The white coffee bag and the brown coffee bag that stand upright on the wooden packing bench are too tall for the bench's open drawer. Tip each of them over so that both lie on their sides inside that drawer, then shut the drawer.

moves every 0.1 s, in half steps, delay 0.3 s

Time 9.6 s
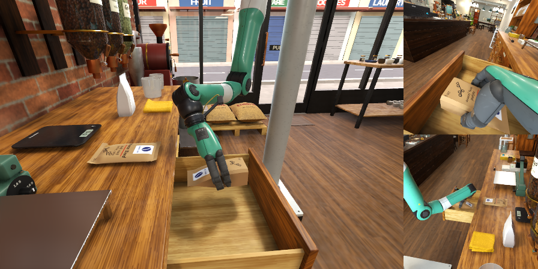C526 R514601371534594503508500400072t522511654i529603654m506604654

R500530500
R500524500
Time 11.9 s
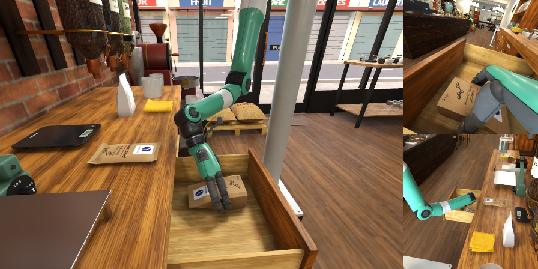C526 R513611370534594503508500400115t521490653i530625655m505626655

R458410476502494520500
R446416493500494526500
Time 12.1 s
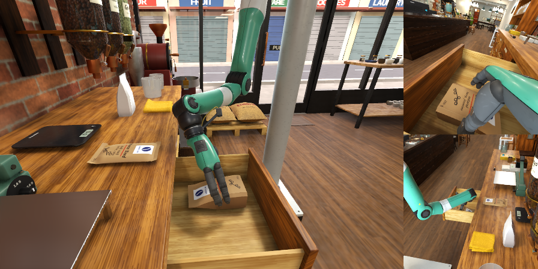C526 R511601369531595502508500400115t521490653i530625655m505626655

R438422513500492528500
R438432535500492528500
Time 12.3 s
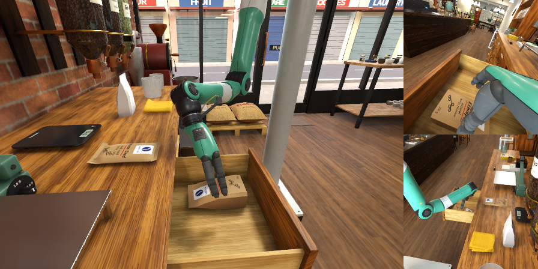C526 R507591366524597503510500401119t521488652i530629654m505629655

R440436553498494530500
R447442565498494532500
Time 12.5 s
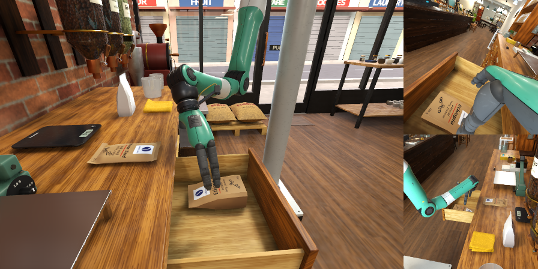C526 R500582366514599503513502401119t521487652i530630653m505630655

R451446572498492534500
R453452576498492534500
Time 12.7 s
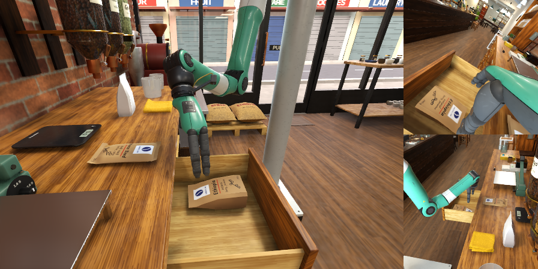C526 R493575371503600503515503401119t521487652i530630653m505630655

R453456580496494534500
R455458582496496534500
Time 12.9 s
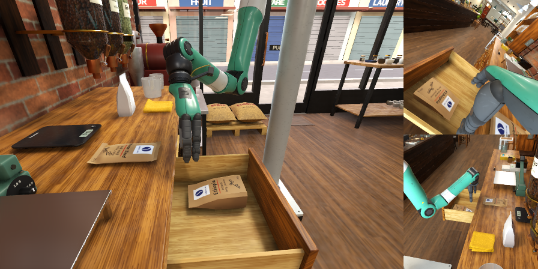C526 R487569378490599502517503401119t521486652i530630653m505630655

R455462586496498536500
R455466586494498534500
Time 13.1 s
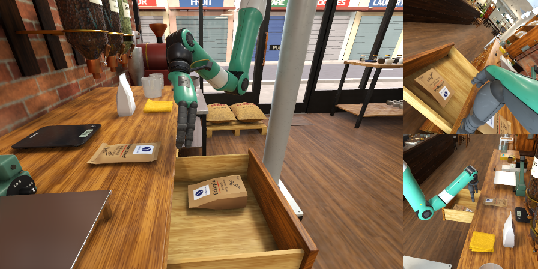C526 R481563387477597499519504402119t521486652i530630653m505630655

R455470588494500534500
R455474590494500534500
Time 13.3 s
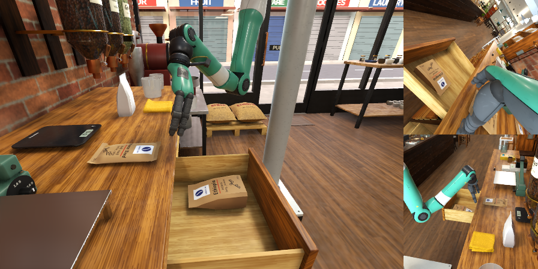C526 R475558396465594497520504402119t521486652i530630653m505630655

R457478590494502532500
R455482592494504532500
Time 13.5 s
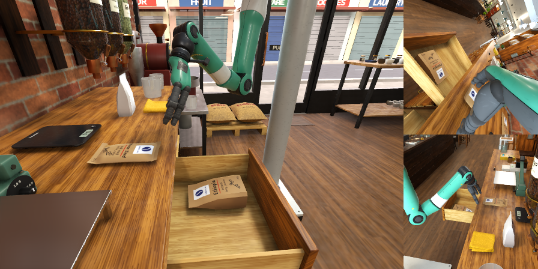C526 R469553408451587493520504402119t521486652i530630653m505630655

R455486592494504530500
R455492594494504528500
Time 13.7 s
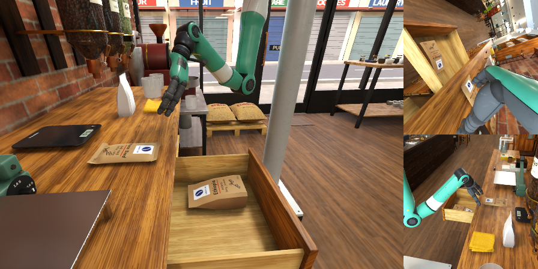C526 R465551415443582491520503402119t521486652i530630653m505630655

R453496594494506528500
R451498594494506526500
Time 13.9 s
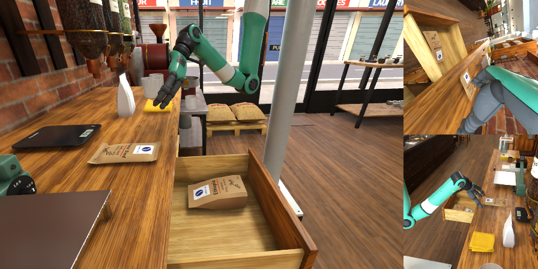C526 R458548428432573489518502402119t521486652i530630653m505630655

R451502592494506524500
R449506592496506522500
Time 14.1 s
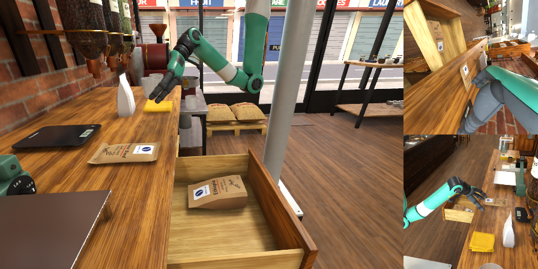C526 R454547435427567489517502401119t521486652i530630653m505630655

R447510589498506518500
R447514579498504510500
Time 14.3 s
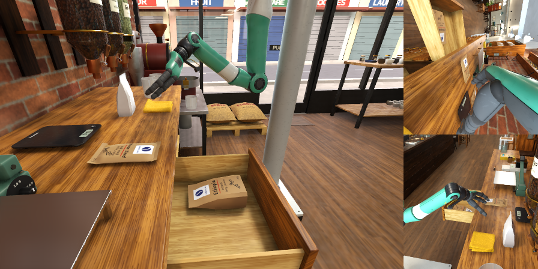C526 R448547446421560488515500401119t521486652i530630653m505630655

R451514566500504504500
R452516548
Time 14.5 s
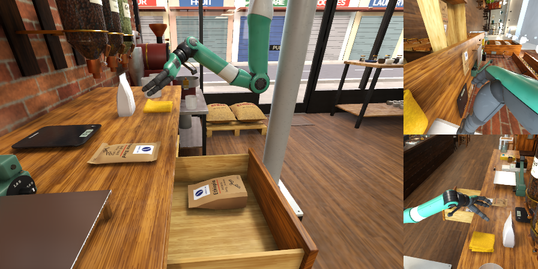C526 R443547456416553488514500401119t521486652i530630653m505630655

R458518528
R476512514
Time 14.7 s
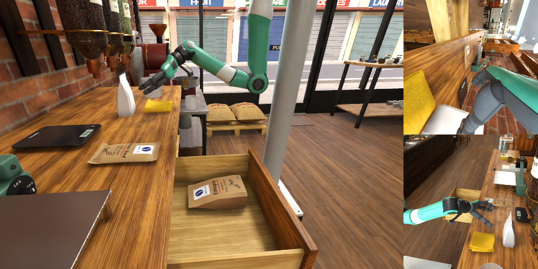C526 R436549465414550489513499401119t521486652i530630653m505631655

hold
R500500500
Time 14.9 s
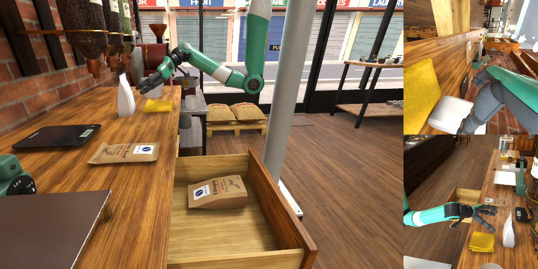C526 R432550468414550489512500401119t521486652i530630653m505630655

hold
R496502498
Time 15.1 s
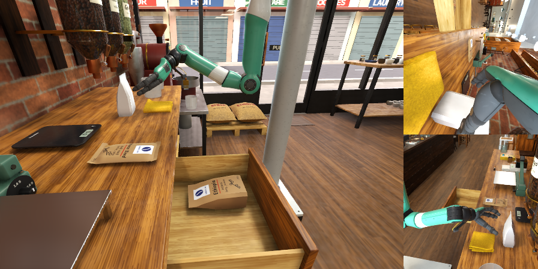C526 R430551470414550490512500401119t521486652i530630653m505630655

R476512496
R454522494
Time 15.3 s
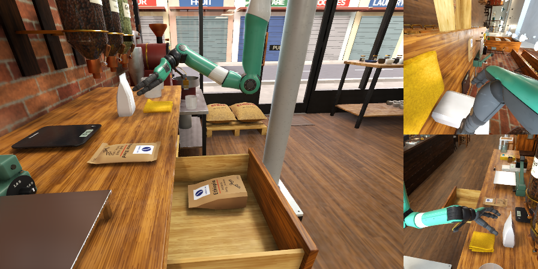C526 R430551469414550490512500401119t521486652i530630653m505630655

R444530493
R446532493t500502501i500494501m500497500
